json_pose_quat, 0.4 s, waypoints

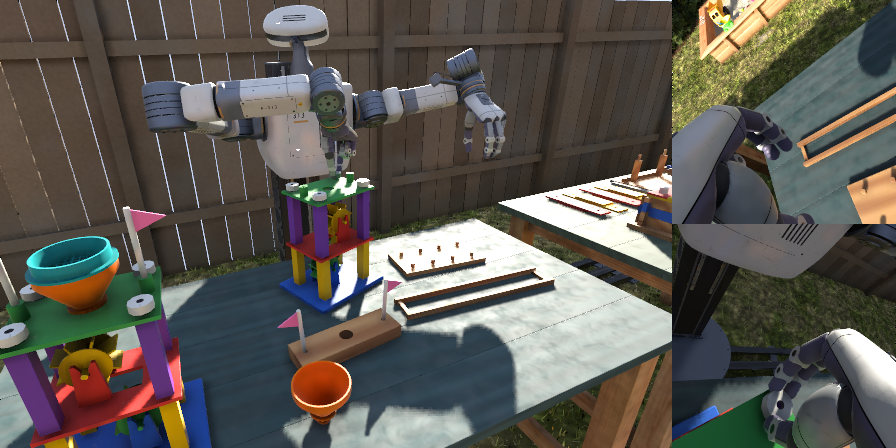R 385 -43 274, -1 0 -100, -82 58 0, 20, tips 13 29 124, 24 63 125, 7 66 125, -10 42 56, -22 42 51. L 480 321 302, 0 0 -100, -100 0 0, 60, tips 15 -9 124, 24 -84 125, 6 -84 125, -10 -40 66, -22 -40 59. Base. Camera 1243 -389 529, -85 34 -40, 39 92 -4
{"right": {"position": [0.385, -0.043, 0.274], "rotation": [0.003, 0.461, -0.888, -0.001], "gripper": 0.020, "thumb": [0.013, 0.029, 0.124], "index": [0.024, 0.063, 0.125], "middle": [0.007, 0.066, 0.125], "ring": [-0.010, 0.042, 0.056], "little": [-0.022, 0.042, 0.051]}, "left": {"position": [0.480, 0.321, 0.302], "rotation": [0.001, 0.708, -0.706, 0.001], "gripper": 0.060, "thumb": [0.015, -0.009, 0.124], "index": [0.024, -0.084, 0.125], "middle": [0.006, -0.084, 0.125], "ring": [-0.010, -0.040, 0.066], "little": [-0.022, -0.040, 0.059]}, "base": [0.000, 0.000, 0.000]}

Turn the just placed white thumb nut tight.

{"right": {"position": [0.385, -0.044, 0.272], "rotation": [0.002, 0.427, -0.904, -0.001], "gripper": 0.004, "thumb": [0.021, 0.056, 0.114], "index": [0.022, 0.051, 0.121], "middle": [0.006, 0.051, 0.119], "ring": [-0.010, 0.043, 0.056], "little": [-0.022, 0.041, 0.051]}, "left": {"position": [0.479, 0.320, 0.302], "rotation": [0.000, 0.709, -0.706, 0.001], "index": [0.024, -0.085, 0.125], "middle": [0.006, -0.085, 0.125], "ring": [-0.010, -0.040, 0.065], "little": [-0.021, -0.040, 0.059]}}
